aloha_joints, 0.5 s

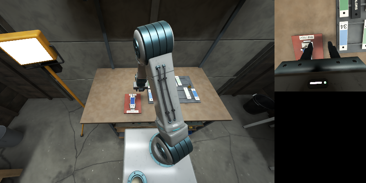R joints -26 32 -12 127 19 6 -2, 502 110 122, 28 1 -96, 0 -100 -1, 45. Torso joints 553. Base. Camera -4 148 795, 59 -2 -81, -3 -100 0
[-0.462, 0.560, -0.213, 2.213, 0.339, 0.110, -0.038, 0.41, 0.553, 0.000, 0.000, 0.000]

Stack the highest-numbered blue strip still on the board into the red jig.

[0.006, 0.569, -0.057, 2.197, 0.244, 0.173, -0.290, 0.41, 0.553, 0.000, 0.000, 0.000]
